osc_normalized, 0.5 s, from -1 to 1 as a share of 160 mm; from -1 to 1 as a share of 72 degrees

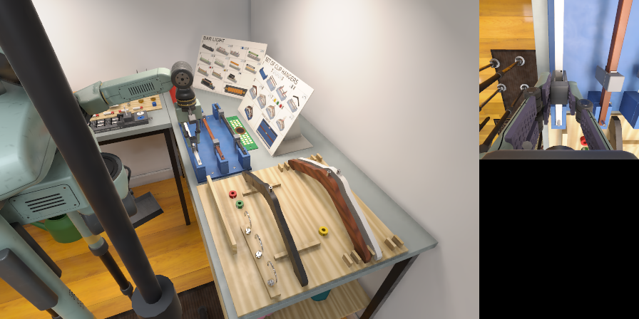R 503 305 117, 0 0 -100, 100 -4 0, 21. Base. Camera 376 -520 681, 27 73 -63, 93 -37 -3

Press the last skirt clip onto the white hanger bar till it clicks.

[-0.001, 0.000, -0.134, 0.000, 0.000, 0.000, 1.00, 0.000, 0.000, 0.000]
